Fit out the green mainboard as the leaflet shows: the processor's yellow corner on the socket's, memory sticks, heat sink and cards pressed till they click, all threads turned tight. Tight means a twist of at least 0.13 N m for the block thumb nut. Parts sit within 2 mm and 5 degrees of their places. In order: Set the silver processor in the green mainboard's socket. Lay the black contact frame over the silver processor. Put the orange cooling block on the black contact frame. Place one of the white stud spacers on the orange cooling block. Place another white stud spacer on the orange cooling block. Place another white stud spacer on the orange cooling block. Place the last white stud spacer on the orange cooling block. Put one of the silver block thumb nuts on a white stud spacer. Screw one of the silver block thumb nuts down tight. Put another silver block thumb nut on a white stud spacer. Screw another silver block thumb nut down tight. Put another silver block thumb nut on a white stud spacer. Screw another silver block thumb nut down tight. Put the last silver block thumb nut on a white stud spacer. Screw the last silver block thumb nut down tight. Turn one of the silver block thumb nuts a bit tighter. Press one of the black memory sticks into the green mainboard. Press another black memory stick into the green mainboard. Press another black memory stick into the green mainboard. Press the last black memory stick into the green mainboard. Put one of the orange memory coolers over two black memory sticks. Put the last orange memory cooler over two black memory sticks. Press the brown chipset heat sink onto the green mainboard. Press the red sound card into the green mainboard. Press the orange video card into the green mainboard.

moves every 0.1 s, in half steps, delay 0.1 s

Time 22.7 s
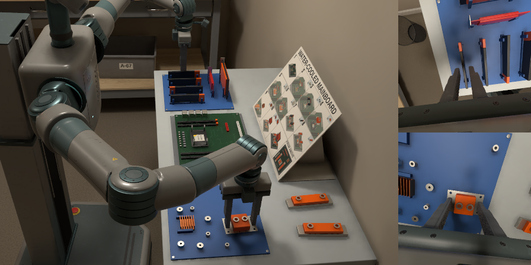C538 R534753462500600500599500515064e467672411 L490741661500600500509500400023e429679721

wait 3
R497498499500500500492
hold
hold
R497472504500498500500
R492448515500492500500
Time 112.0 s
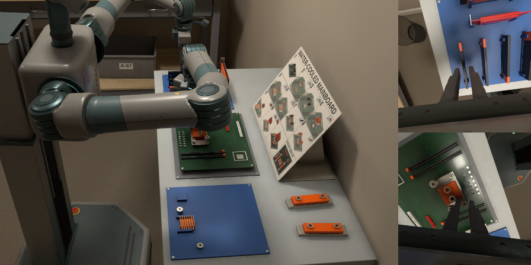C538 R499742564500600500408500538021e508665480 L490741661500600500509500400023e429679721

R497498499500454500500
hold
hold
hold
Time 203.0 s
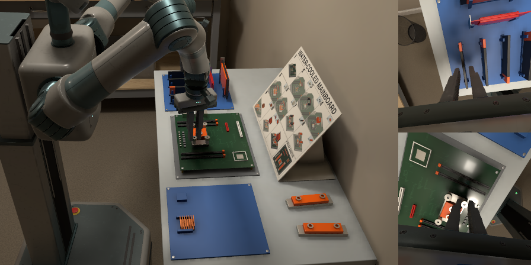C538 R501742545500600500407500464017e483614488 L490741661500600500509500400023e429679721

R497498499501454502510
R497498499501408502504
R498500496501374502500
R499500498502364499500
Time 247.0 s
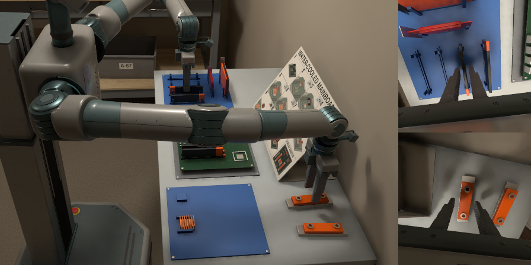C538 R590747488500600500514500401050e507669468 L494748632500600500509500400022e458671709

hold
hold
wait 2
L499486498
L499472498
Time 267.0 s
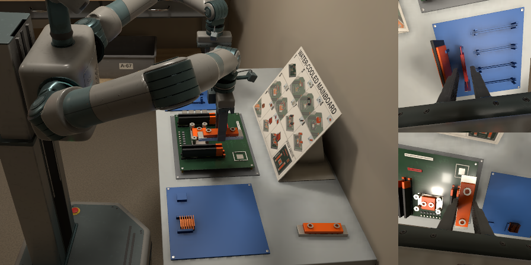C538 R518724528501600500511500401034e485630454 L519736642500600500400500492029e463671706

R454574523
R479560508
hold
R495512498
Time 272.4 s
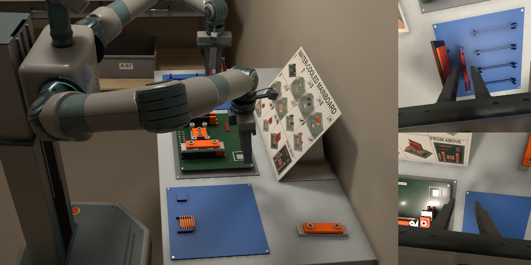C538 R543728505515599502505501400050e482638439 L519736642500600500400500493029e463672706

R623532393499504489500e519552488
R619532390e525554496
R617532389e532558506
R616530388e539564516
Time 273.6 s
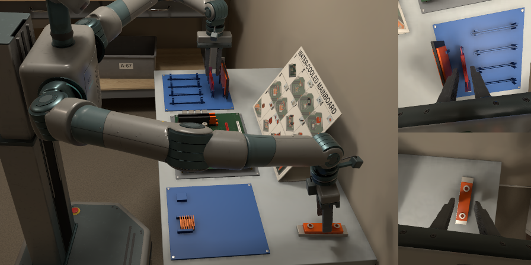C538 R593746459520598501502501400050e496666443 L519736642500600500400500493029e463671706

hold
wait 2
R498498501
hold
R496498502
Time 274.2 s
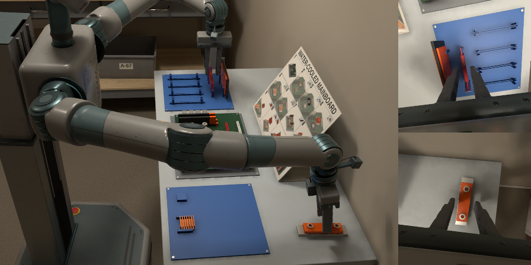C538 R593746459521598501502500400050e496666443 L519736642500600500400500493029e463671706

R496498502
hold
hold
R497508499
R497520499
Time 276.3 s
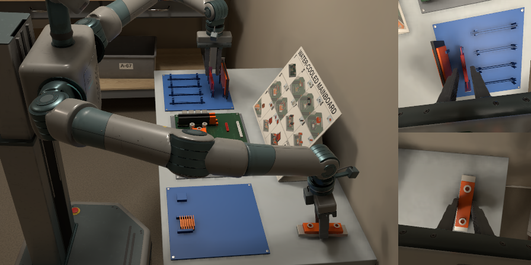C538 R593755459521598501502500400034e496671443 L519736642500600500400500493029e463671706

R496444502
R494412505
R487396513
R466402540
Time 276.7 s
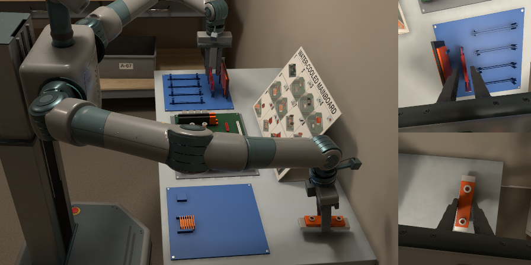C538 R593746460521598501502500400034e496667443 L519736641500600500400500493029e463671706

R443420569e476432492
R422448598500498500500
R408468616
R401484624
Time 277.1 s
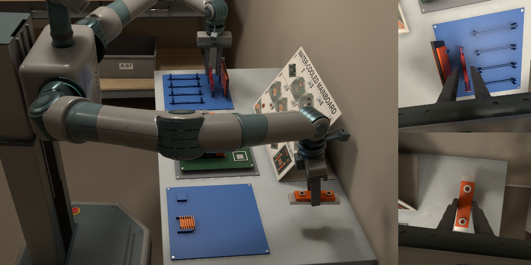C538 R583733472522598500503500400034e491655441 L519736642500600500400500493029e463671706

R400488627501498502500
R400488627501496502500e494454523
R400488629
R400488629
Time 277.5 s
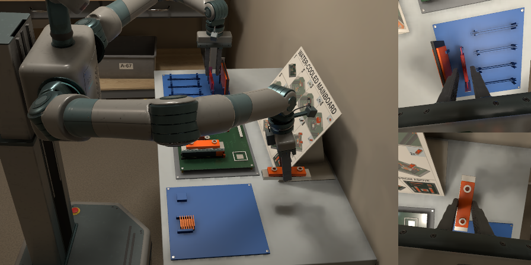C538 R566731494521598501504500400034e487646441 L519736642500600500400500493029e463671706

R399490628501498502500
R399488628
R399488628503496501500e511458566
R400488627
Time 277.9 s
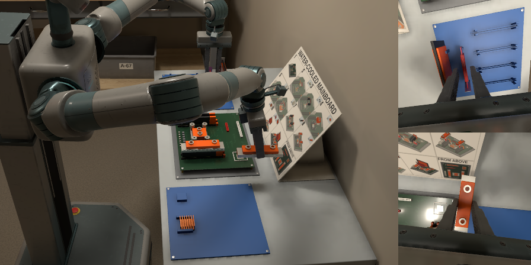C538 R549729517521598501505500400034e488638449 L519736642500600500400500493029e463671706

R400488627
R400488627501498502500
R400488627500496500500
R400488627e509462610
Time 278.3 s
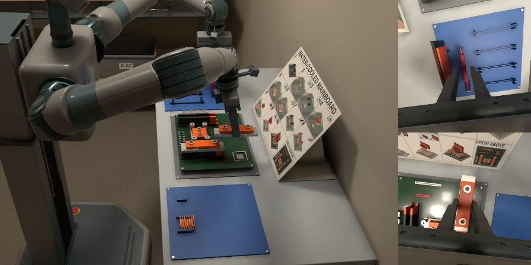C538 R532727540521598501507500400034e489630462 L519736642500600500400500493029e463671706

R400488625e504464614
R400488625501498502500e500468619
R402492621e498476620
R414516609501496502500e502492615
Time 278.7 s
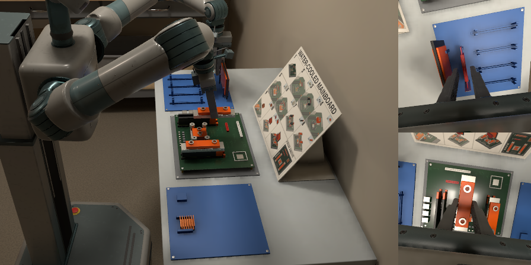C538 R515726562521598501508500400034e490623483 L519736642500600500400500493029e463671706

R429542590
R452560556
R475558526
R489540505
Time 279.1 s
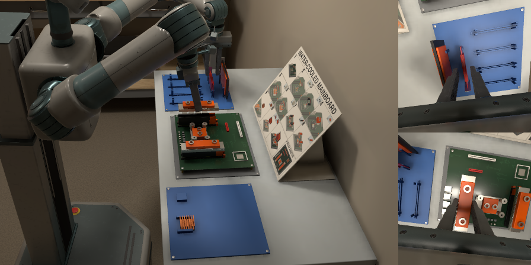C538 R504733577521598501509499400034e491622502 L519736642500600500400500493029e463671706

L498496496
hold
hold
hold
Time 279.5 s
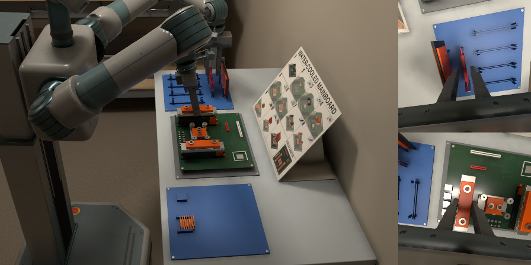C538 R503737577521598502510500400034e492625504 L519736642500600500400500493029e463671705

hold
hold
R500496496
hold
hold
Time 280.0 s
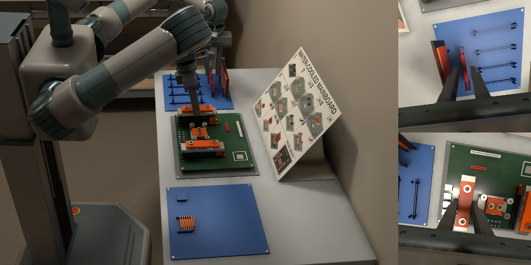C538 R504737577521598502510500400034e492625504 L519736642500600500400500493029e463671706

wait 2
R499500498
R499504498
R499508498
R496508497
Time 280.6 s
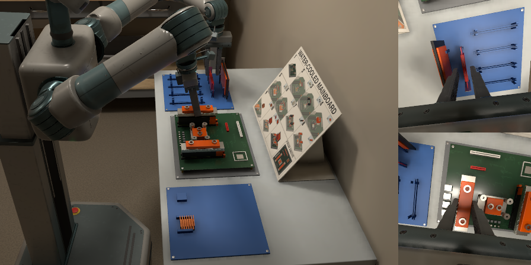C538 R504737577521598502510500400034e492625504 L519736642500600500400500493029e463671706

R496508497
R496508497
R497508499
R497508499
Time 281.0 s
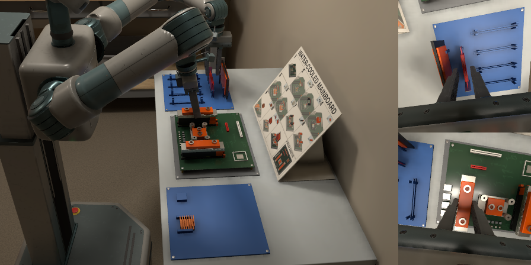C538 R504739577521598502510500400034e493626505 L519736642500600500400500493029e463671706

R499508498
R499508498
R498506496
hold
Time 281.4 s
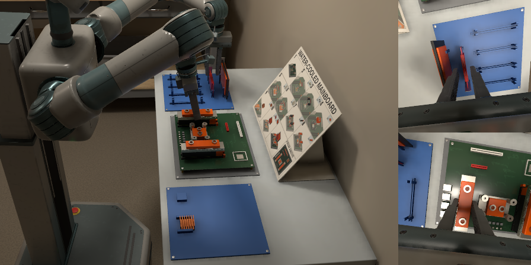C538 R504741577520598502510500400034e494627505 L519736642500600500400500493029e463671706

R496502497
hold
hold
R499498498
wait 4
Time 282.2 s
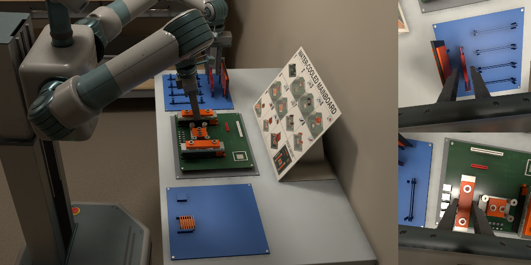C538 R504741577521598502510500400034e494627505 L519736642500600500400500493029e463671706

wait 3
R499498498500500500510
R499498498500500500508
hold
R496484497
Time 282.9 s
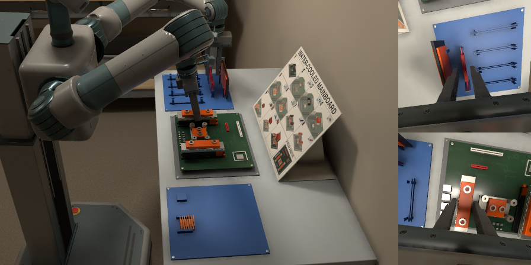C538 R504741577520598502510500400042e494627505 L519736642500600500400500493029e463671706

R496458497
R496428493502498499500
R496404488502496499515
R494410458500484500500
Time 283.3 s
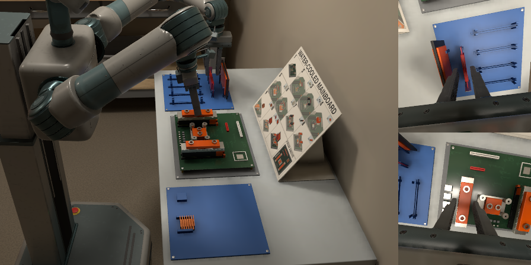C538 R504733577521598502510500401043e492625503 L519736642500600500400500493029e463671706

R494436413500466500500
R492474374500452500500e489506342
R491504350500442500500e489530319
R489522342500438500500e481548312
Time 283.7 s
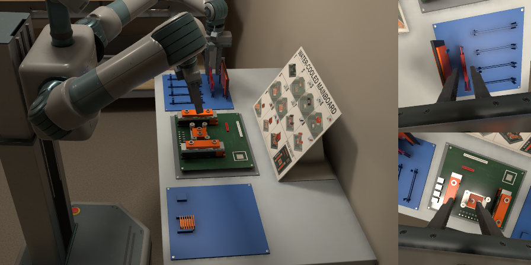C538 R503724562520598507531501405057e489621484 L519736642500600500400500493029e463671706

R488528340498438501500
R487528341498438501500
R486530339496438502500e441580317
R485530337494436505500e428582330
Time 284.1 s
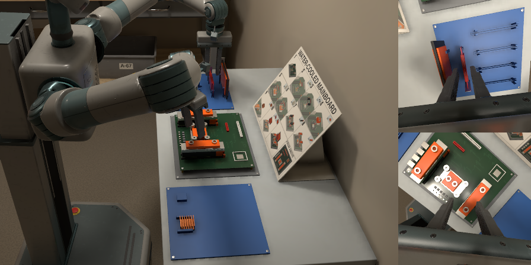C538 R501728534516598514564501423057e483630450 L519736642500600500400500493029e463671706

R487530336490436507500e417578349
R487530336488436508500e413580367
R487530336488438506500e407576383
R488530335487438505500e406576398
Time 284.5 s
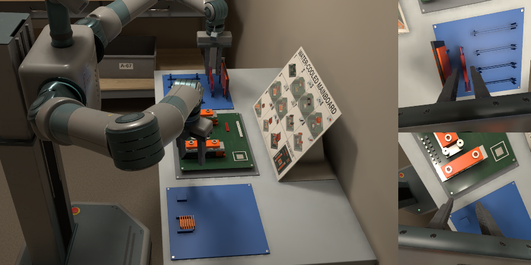C538 R499734505507599514588501453057e469645421 L519736642500600500400500493029e463671706

R488530334486436503500e401568411
R489530337486438503500
R491528341485440501500
R493534371485452501500
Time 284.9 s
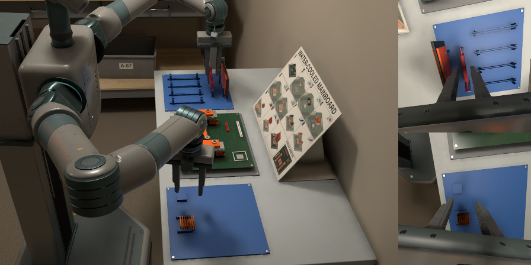C538 R497739477501600509599500489057e450658403 L519736641500600500400500493029e463672706

R495544415485468501500e473546478
R499540458487484500500e502528495
hold
hold
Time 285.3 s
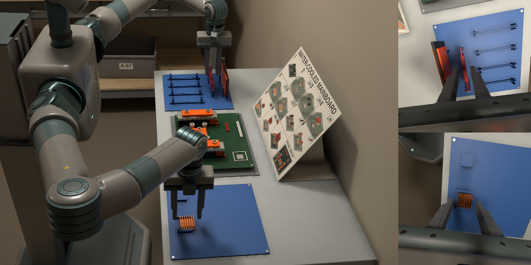C538 R496747462499600502600500508057e442667397 L519736641500600500400500493029e463671706

hold
hold
hold
hold
hold
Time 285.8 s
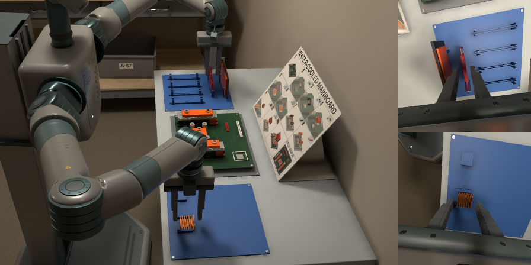C538 R497747462500600501600500508057e442668398 L519736641500600500400500493029e463671706

R499498503
hold
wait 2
R498502501
R496512502500498500500
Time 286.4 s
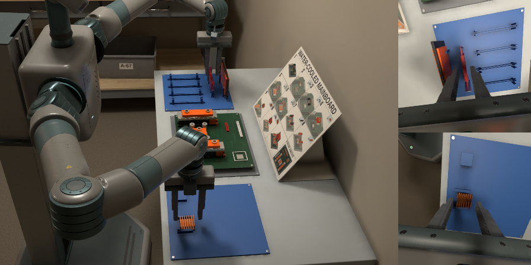C538 R497747462500600500600500508057e443667398 L519736641500600500400500493029e463671706

R496524500500496500500
R496530500
R497530499
R497522499
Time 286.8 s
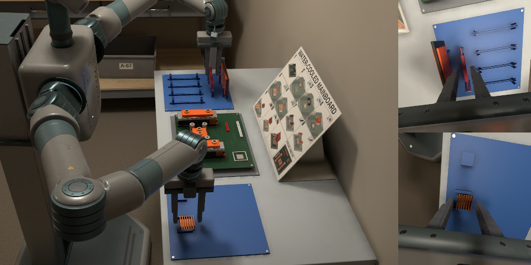C538 R497750463500600500600500510057e443669398 L519736642500600500400500493029e463672706

hold
hold
R498498501500500500472
R498498501
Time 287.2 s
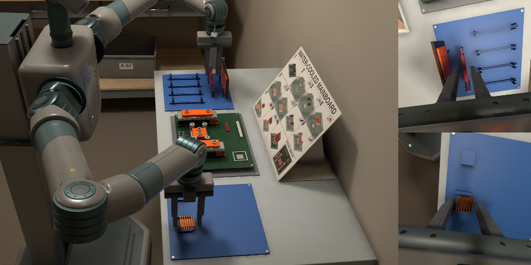C538 R496753462500600501600500510057e443670398 L519736641500600500400500493029e463671706

hold
hold
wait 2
R498470501
R503442505499496498500
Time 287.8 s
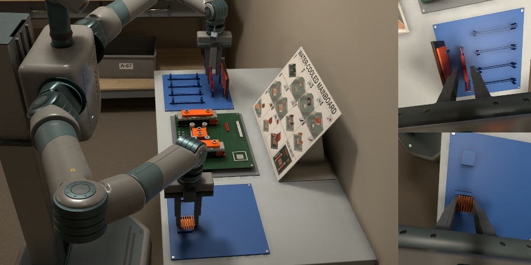C538 R496753462499600501600501510039e443670398 L519736641500600500400500493029e463671706

R518420531499480498500
R535418561500462500500e564440542
R557442599500440500500e607434569
R574470624500424500500e632442592
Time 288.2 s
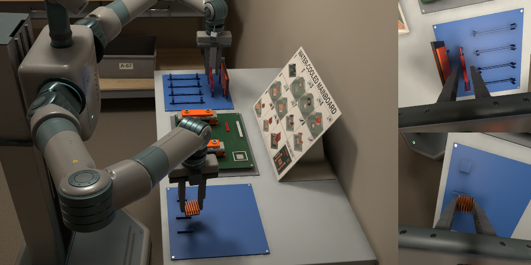C538 R500741469500600500597500524039e447664400 L519736641500600500400500493029e463671706

R581494638500414500500e641458606
R583500642499410498500e637474616
R582502644501410497500e629488621
R582502644502408499500e618494626
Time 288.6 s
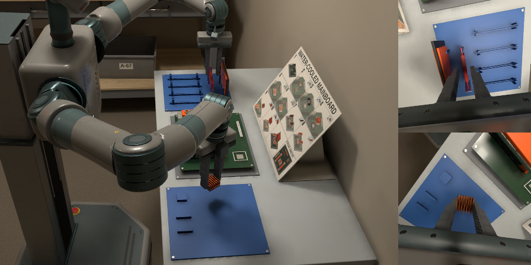C538 R515739492499600499573501569039e471655418 L519736642500600500400500493029e463671706

R585502645502408499500
R586502643504410498500
R582504640504412498500
R576508628504418498500e574522628
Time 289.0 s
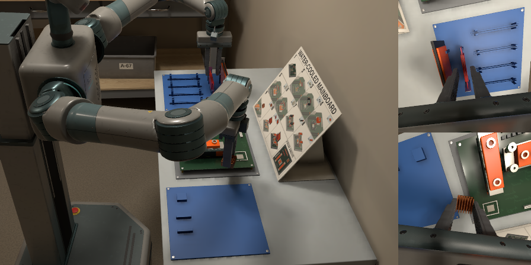C538 R530740518499600500526501597039e491655441 L519736642500600500400500493029e463671706

R556522593501440497500e553526596
R534534554501464497500
R513532521
R504516503
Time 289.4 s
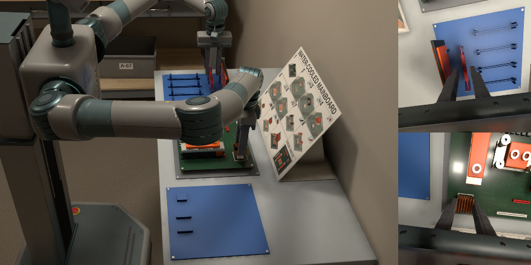C538 R539744534499600500492500600039e501659458 L519736642500600500400500493029e463671706

hold
hold
hold
hold
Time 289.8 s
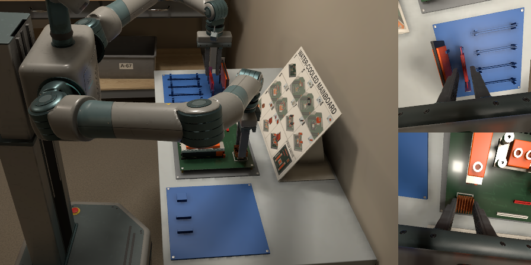C538 R540745534500600500491500600039e502661459 L519736642500600500400500493029e463671706

hold
R498498496
R497498495
hold
hold
